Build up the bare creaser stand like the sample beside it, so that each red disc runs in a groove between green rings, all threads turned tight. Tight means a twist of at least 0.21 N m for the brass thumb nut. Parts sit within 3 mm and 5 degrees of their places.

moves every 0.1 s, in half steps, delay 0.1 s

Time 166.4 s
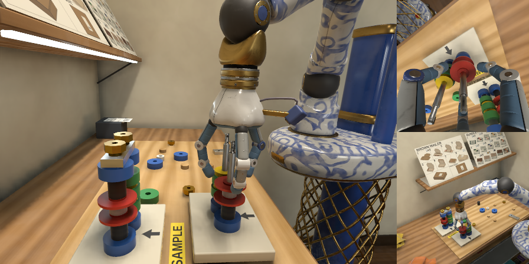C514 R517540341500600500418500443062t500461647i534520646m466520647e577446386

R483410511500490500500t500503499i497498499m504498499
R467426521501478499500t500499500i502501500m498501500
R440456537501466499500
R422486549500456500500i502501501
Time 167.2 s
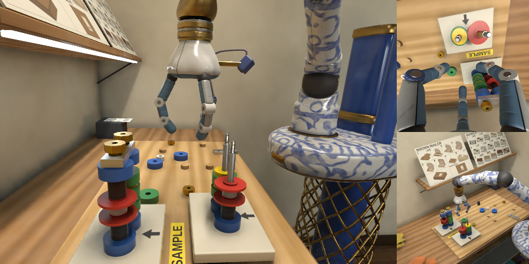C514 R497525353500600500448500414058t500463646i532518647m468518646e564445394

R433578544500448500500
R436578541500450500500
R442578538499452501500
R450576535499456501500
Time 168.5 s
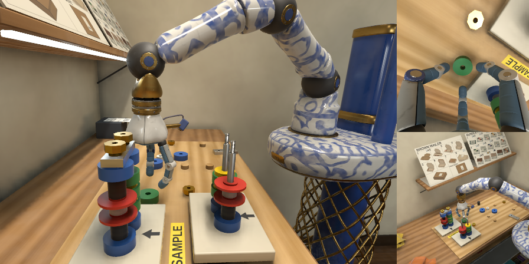C514 R474557367500600500508500400058t500463646i532518647m468518646e543463397

R500522503
R499534501
R499540501t500502500i498499500m502499500
R500534500i496498499m503498500
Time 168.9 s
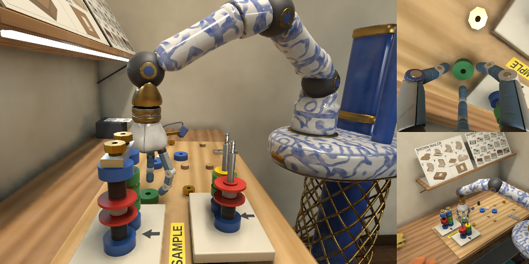C514 R474563368500600500508500400058t500463646i532518647m468518646e542465396

R500524500t500507499i489494497m510495498
Rt500500501i498499500m501500500
R501502501t500506499i493496498m507496498
Rt500501501i503502501m498501501
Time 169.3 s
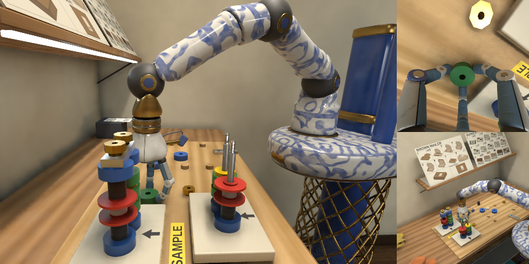C514 R474567368500600500508500400048t500467646i527515646m473516646e541467396

R500500500t500504500
Rt500502500i497498500m503498500
Rt500508497i488493496m512493496
Rt500515495i479488492m520489492
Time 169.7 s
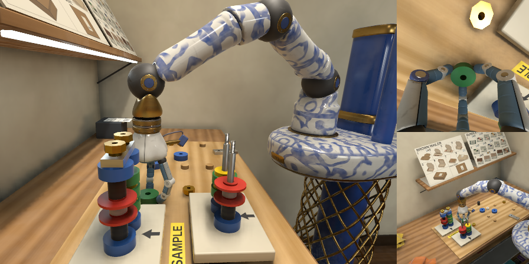C514 R474567368500600500508500400045t500470646i527515646m473515646e541467396

Rt500515494i480489491m520489491
hold
hold
R500480500
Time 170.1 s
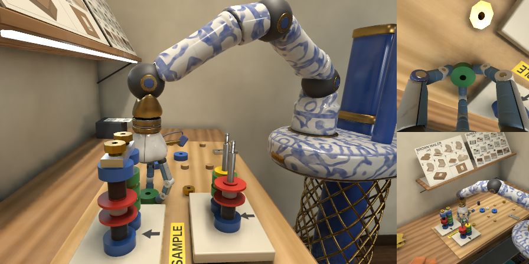C514 R474567368500600500508500400042t500471646i525514646m474514646e541467396

R503458500
R511434497e524462502
R523418492e534452500
R540412486
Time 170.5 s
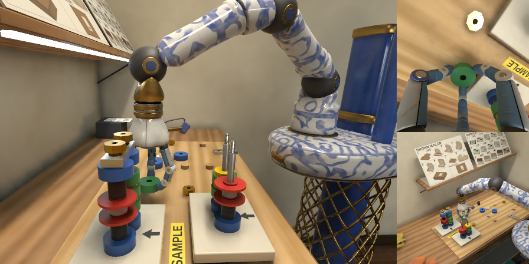C514 R476557367500600500508500400042t500471646i525514646m475514646e543463396

R552412482
R558412479
R558412479
R558412479
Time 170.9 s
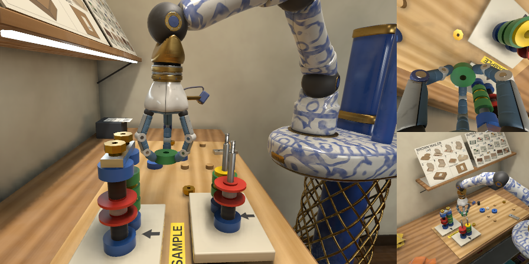C514 R487538363499600500508500400042t500471646i525514646m475514646e554450398

R558414479
R564418476
R571426475
R579450472e557466509
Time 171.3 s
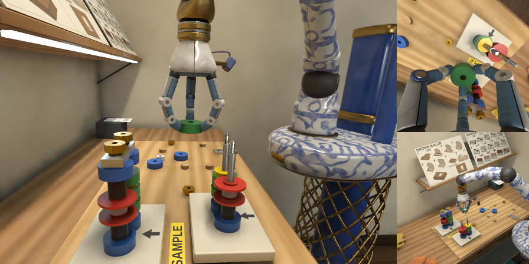C514 R500521358499600500508500400042t500471646i525514646m475514646e565439401

R578474473
R561498476
R537514486
R517516494
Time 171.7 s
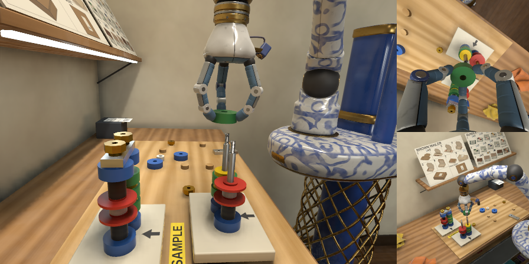C514 R514517354500600500508500400042t500471646i525514646m475514646e575433403

R507510499
Rm518488492
hold
hold
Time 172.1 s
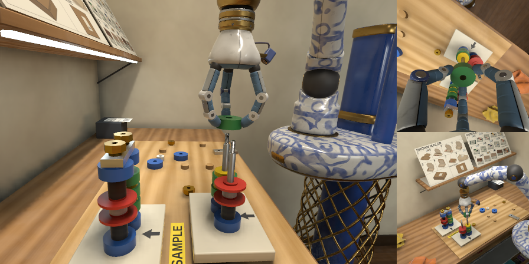C514 R516519353500600500508500400042t500471646i525514646m474514646e576433403

R499512501
R499524501
R500532500
R500534500
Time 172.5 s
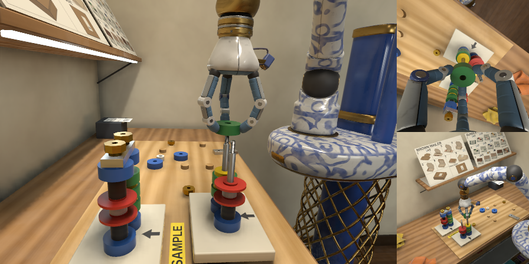C514 R515522353500600500508500400042t500471646i525514646m474514646e575434402

R500536500
R500540500
R501552501
R500558500
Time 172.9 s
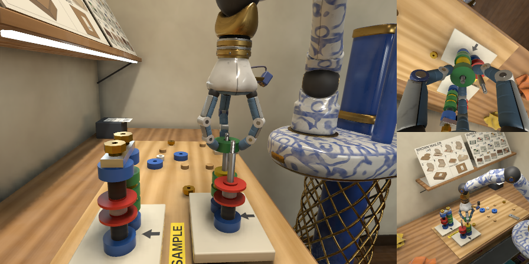C514 R515531353500600500508500400042t500471646i525514646m474514646e574436400

R500550500t500514495i482488492
R500532500
R500514503
R500504503
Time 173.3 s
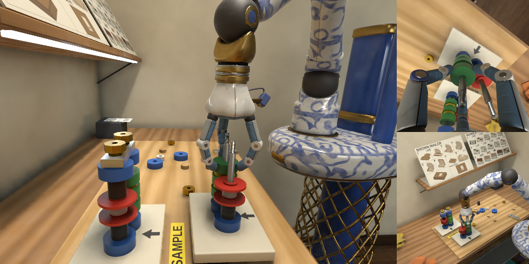C514 R516540353500600500508500400042t500471646i525514646m474514646e572439397

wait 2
Rt500507498i490494497m510494497
R500498500t500499500i499500500m501500500
Ri501500500m499500500
Rt500499500i501501500m499501500
Rt500499500i501501500m498501500
Rt500498500i502501500
hold
Rm499501500
Rt500498500i501501500m499501500
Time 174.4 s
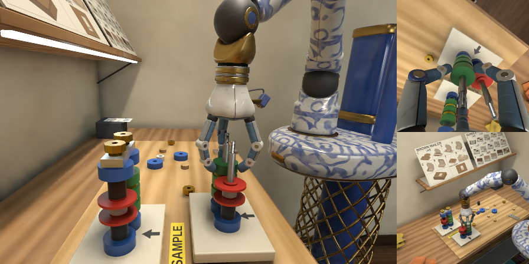C514 R515540353500600500508500400050t500467646i529516646m471516646e572439397

Ri501501500
Rm499501500
Ri501501500m499501500
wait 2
R500482500t500498500i502501500m499501500
R500460500t500502500i498499500m503499500
R501432501t500507500i495497500m504498500e518482516
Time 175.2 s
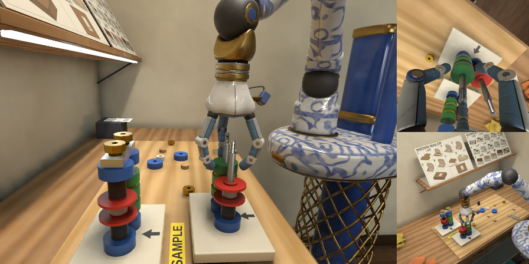C514 R515538353500600500508500400054t500465646i531517646m469517647e572438397

R499410501500502500500t500510500i491495500m504498500
R491404508500506500500t500504500i496498500m504498500
R479410521500510500500t500503500i496498500m504498500
R457442542500512500500m504498500
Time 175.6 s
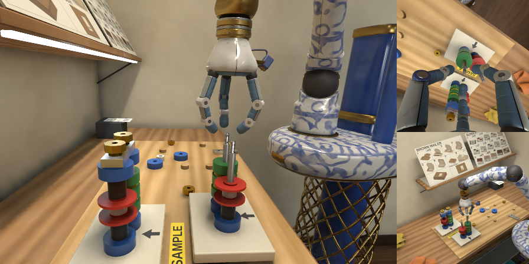C514 R514519354500600500505500400041t500473646i524514646m474515647e575434402

R440474559500512500500i497498499m502499499
R428504569500514500500t500507498i491495497m509495497
R428522572500514500500t500501499i498499499m502499499
R429532570500514500500t500506498i493496497m508495497
